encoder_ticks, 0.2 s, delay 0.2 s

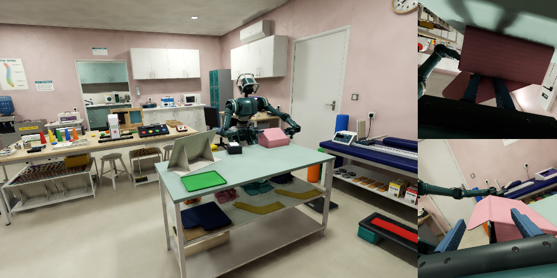R joints 17 27 -7 93 -65 80 -66, 451 -132 163, 6 100 -1, 99 -6 -14, 91. L joints 46 41 -60 70 146 -67 79, 499 118 87, -3 -99 -16, 100 -3 1, 30. Torso joints 363. Base. Camera 2034 -1395 609, -88 39 -26, 42 91 -5
2237,2355,1972,3103,1314,2954,1302,91,2568,2517,1367,2840,3706,1282,2951,30,363,0,0,2048

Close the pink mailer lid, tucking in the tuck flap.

2226,2273,1936,3121,1226,2902,1166,77,2564,2507,1353,2817,3682,1286,2940,30,362,0,0,2048
